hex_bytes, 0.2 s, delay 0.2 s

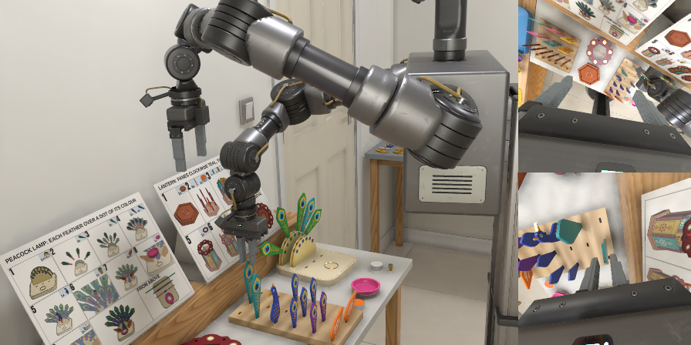R -73 671 1398, 0 100 0, -86 0 50, 20. L -169 326 1200, 0 100 0, 27 0 96, 110. Base. Camera 1571, -2 29 96, 100 6 0

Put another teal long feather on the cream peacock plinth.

8037FB894800800800D16800800800800800800000800800800
